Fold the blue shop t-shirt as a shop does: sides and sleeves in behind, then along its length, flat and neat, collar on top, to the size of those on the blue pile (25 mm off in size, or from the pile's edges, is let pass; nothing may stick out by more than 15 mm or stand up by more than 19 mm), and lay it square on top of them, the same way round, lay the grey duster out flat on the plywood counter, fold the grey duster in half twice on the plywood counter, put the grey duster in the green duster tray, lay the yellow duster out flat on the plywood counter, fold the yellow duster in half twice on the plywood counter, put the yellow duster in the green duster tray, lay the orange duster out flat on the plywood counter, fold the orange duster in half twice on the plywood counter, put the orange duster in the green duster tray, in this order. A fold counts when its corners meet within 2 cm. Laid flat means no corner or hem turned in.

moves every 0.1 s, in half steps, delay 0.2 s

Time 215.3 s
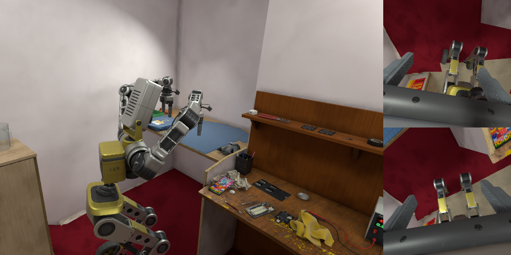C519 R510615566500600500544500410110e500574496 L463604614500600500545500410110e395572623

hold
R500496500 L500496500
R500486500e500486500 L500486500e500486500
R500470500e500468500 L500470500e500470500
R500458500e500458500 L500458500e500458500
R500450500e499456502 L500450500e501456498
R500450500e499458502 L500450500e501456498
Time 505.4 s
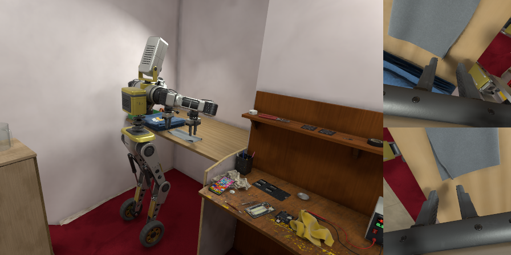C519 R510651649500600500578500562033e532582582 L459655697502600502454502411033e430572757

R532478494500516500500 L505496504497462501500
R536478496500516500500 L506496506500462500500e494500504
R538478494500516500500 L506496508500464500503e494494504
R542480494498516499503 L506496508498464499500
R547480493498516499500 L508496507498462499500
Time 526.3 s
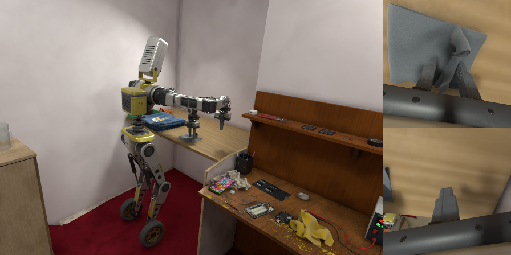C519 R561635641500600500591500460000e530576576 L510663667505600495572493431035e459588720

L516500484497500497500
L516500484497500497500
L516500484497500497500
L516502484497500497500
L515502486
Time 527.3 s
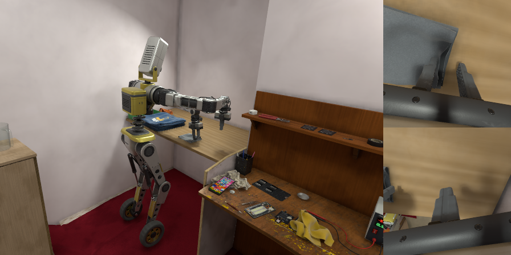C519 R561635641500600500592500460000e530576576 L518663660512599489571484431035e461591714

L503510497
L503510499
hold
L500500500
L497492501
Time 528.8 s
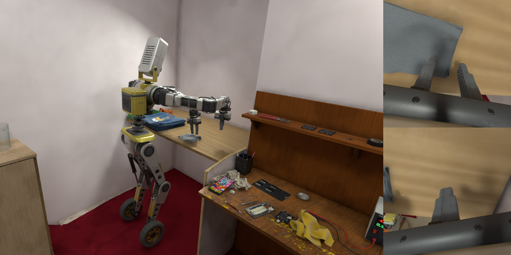C519 R561635641500600500592500460000e530576576 L514654664512599489571484431038e459584722

L456488542505500504500e478482543
L449490548505500504500e472478549
L443494552502500505504e466480554
L439496557502500505500
L442498556504500506500
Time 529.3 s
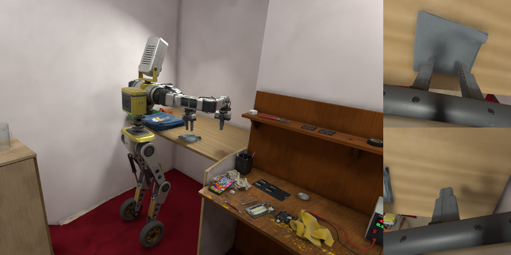C519 R561635641500600500592500460000e530576576 L502650675508599493571489431041e454580734

L464498536
hold
hold
L501500498
R498502499500498500510
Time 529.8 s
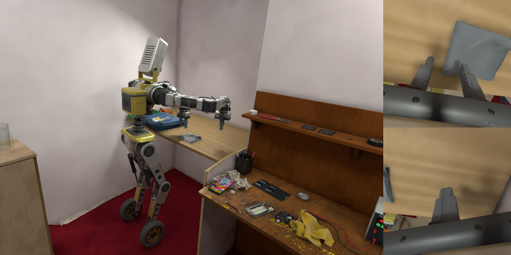C519 R561635641500600500592500460000e530576576 L491650686505600495572493431045e446578744

R485506501504488501506
R472512501510476501500
R468514501514470503507
R467514503514470503508
R464516504514470503500
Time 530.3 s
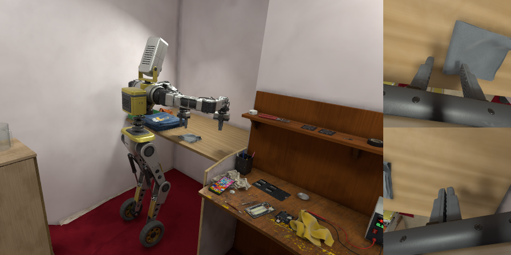C519 R558636641499600504595502468002e528577574 L491650686505600495572493431045e446578744

R465516503514470503500
R466514501514468503500
R466514501514468503505
R467514503514470503500
R465516503514470503503
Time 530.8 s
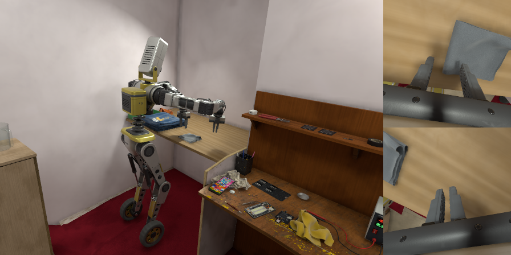C519 R549640642494599516600506498010e524578567 L491650686505600495572493431045e446578744

R466516501512470502500
R466516501512470502503
R467514503514470503500
R467514503513470505503
R467514503513470505500
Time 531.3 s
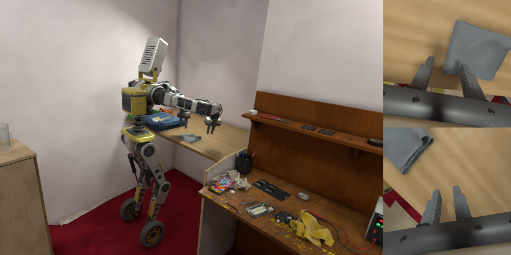C519 R540644643486596525596507527021e521578563 L491650686505600495572493431045e446578744

R466516501514470503503
R466514501514470503500
R465514503514468503503
R465514503514468503500
R468514501512472502500
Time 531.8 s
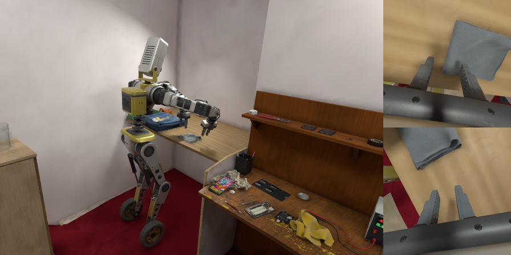C519 R530648643475591532584504554027e519579561 L491650686505600495572493431045e446578744

R480508502508484501500
R493504502502494501500
hold
hold
R486500529499500497513
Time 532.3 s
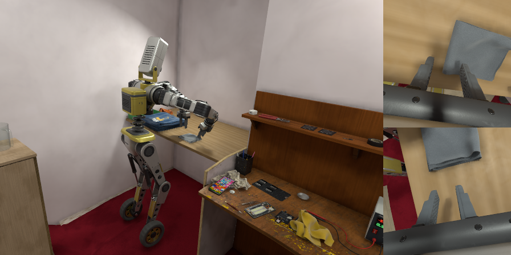C519 R524651644467588534572500570030e519579561 L491650686505600495572493431045e446578744

R469502557497498497527e533506544
R463504568497498497500
R468506561497498497514
R469510551497498497500
R474510544497498497513
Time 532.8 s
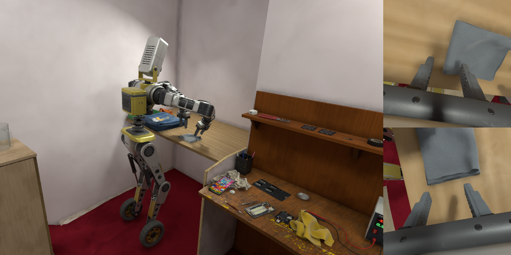C519 R519651654469589532571500570057e525581569 L491650686505600495572493431045e446578744

R480510533497498497500
R486514521497498497500
R492520512
R495526507
R496534505
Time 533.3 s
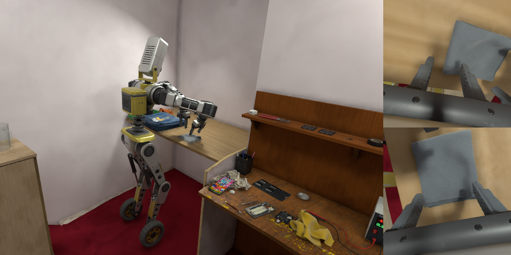C519 R513655664471591528570500572084e531584580 L491650686505600495572493431045e446578744

R497536503
R497530501
R497522501
R501512498
R502504494
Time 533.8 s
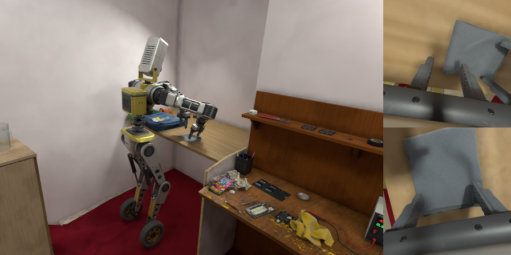C519 R512663666471591528570500572084e531587583 L491650686505600495572493431045e446578744

R505500493
R503500491
R505500493
R502500494
R501504496
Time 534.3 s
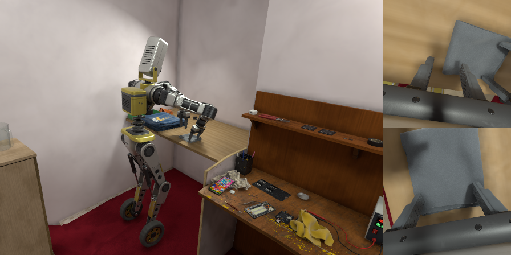C519 R512664664471591528570500572084e531588582 L491650686505600495572493431045e446578744

R501506498
R500508500
R500508500
hold
hold
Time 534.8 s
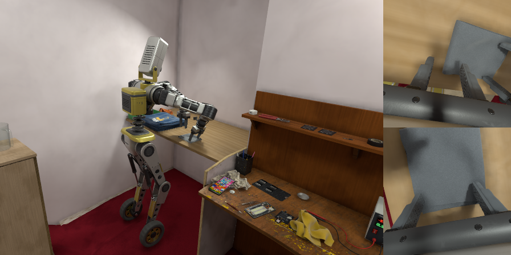C519 R512665664471591528570500572084e531588581 L491650686505600495572493431045e446578744

hold
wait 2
R500490500
R503478499
R505472498
R506472494
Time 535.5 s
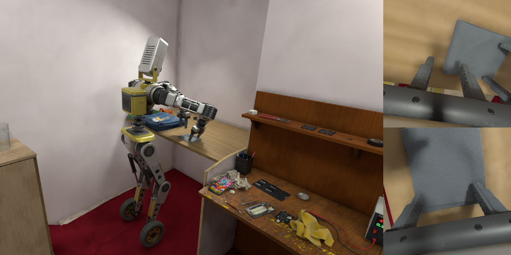C519 R513664664471591528570500572084e531588581 L491650686505600495572493431045e446578744

R510472491
R515474486
R524474481
R532476475
R542478470
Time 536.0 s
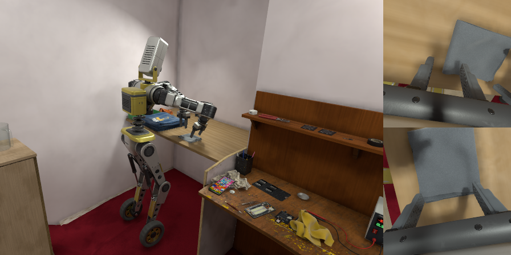C519 R516657661471591528570500572084e529585577 L491650686505600495572493431045e446578744

R548478466
R554478462
R555480460
R535490474
R512498491
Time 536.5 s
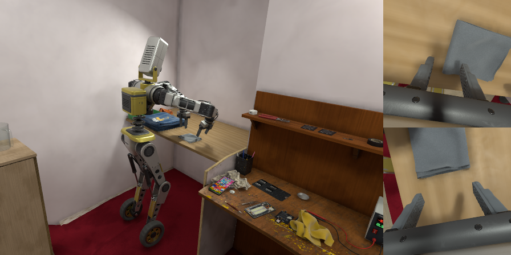C519 R528650652471591528570500572084e526581570 L491650686505600495572493431045e446578744

R502500501
hold
R494502504
R472504520
R447508536e514502522
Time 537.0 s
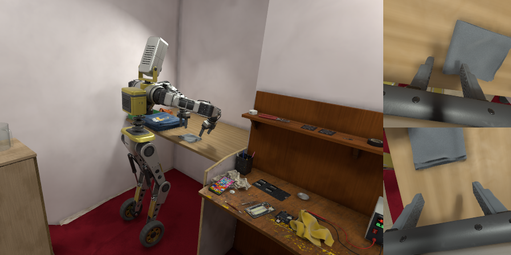C519 R531650649471591528570500572084e525581568 L491650686505600495572493431045e446578744

R438512542e516504527
R442514539e516506531
R450518533
R458520528
R467522522
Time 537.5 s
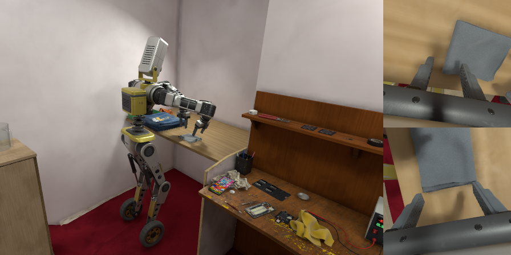C519 R517653659471591528569500572084e528582574 L491650686505600495572493431045e446578744

R477524517
R485530512
R491536507
R494534504
R497528503
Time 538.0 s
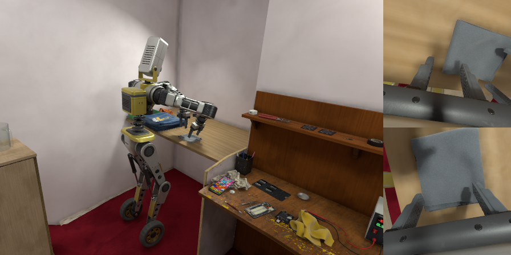C519 R511660664471591528570500572084e531585580 L491650686505600495572493431045e446578744

R499516502
R503506499
R506500496
R506500494
R506500494
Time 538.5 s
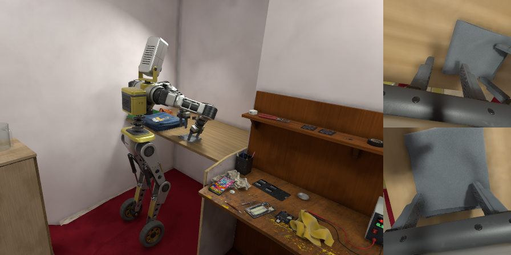C519 R510665664471591528570500572084e531588582 L491650686505600495572493431045e446578744

R507500492
R507500492
R506500494
R506500496
hold
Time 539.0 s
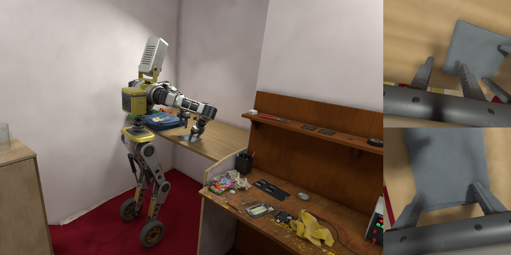C519 R512665662471591528570500572084e530587580 L491650686505600495572493431045e446578744

R503504499
R502506501
R500508500
hold
R500506500
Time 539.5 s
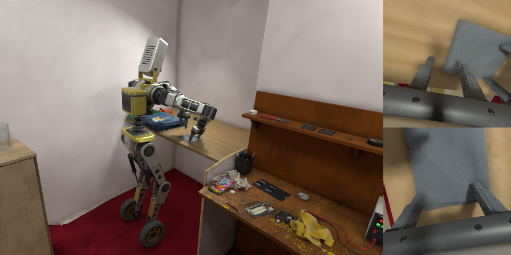C519 R513665662471591528570500572084e530587580 L491650686505600495572493431045e446578744

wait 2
R501504498
R501494498
R501484498
R501474498 L500500500
R503466497500500500494
